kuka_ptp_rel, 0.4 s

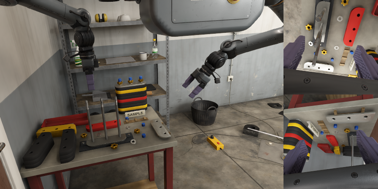R joints 10 61 -49 118 -37 -15 20, 342 -158 203, 23 59 -77, -97 9 -22, 94. L joints 100 70 -122 127 -70 -10 54, 337 343 305, 0 0 -100, 100 1 0, 94. Torso joints 641. Base. Camera -571 305 573, 91 -20 -36, -24 -97 -5

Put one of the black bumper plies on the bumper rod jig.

R: PTP_REL {A1 4.45, A2 -3.46, A3 -4.96, A4 -0.71, A5 1.68, A6 -0.14, A7 -9.82}
L: PTP_REL {A1 0.12, A2 0.07, A3 0.04, A4 0.09, A5 -0.14, A6 0.08, A7 0.05}
SET_torso({t1 -0.8})
